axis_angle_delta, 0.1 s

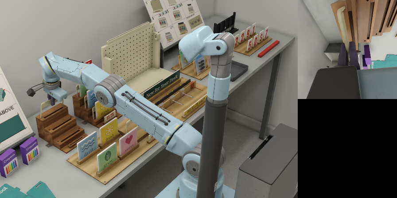R 808 25 1015, 16 1 -99, -99 -3 -16, 5. Base. Camera -451 921 2017, 52 -65 -55, -78 -63 1

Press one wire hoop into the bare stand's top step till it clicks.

position: 0.5 0.3 0.1; rotation: -0.27 -0.86 0.44 2.3; gripper: 0.0
base: 0.0 0.0 0.0
